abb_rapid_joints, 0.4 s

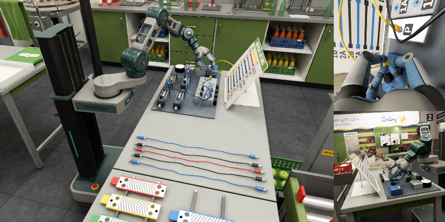R joints -28 -34 39 92 51 30 -108, 619 353 926, 64 -24 -73, -49 61 -62, 10, tips 0 -20 156, 9 0 151, 0 9 151, -18 0 156. Torso joints 567. Base. Camera 572 -1043 1584, -14 80 -59, 99 17 -1
MoveAbsJ [-27.9,-33.9,39.2,91.5,50.8,29.8,-107.9], vmax, fine, tool0;
g_MoveTo 9.9;
Set_thumb [0.0,-19.6,155.8];
Set_index [9.3,0.0,151.5];
Set_middle [0.0,9.3,151.3];
Set_ring [-17.6,0.0,155.6];
Set_torso [567.4];
Set_base [0.0,0.0,0.0];

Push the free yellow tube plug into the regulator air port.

MoveAbsJ [-28.0,-33.9,39.3,91.4,50.7,30.0,-108.0], vmax, fine, tool0;
g_MoveTo 0.0;
Set_thumb [1.0,-4.4,148.4];
Set_index [-3.8,0.0,142.7];
Set_middle [0.0,-3.5,142.6];
Set_ring [3.3,-6.0,142.8];
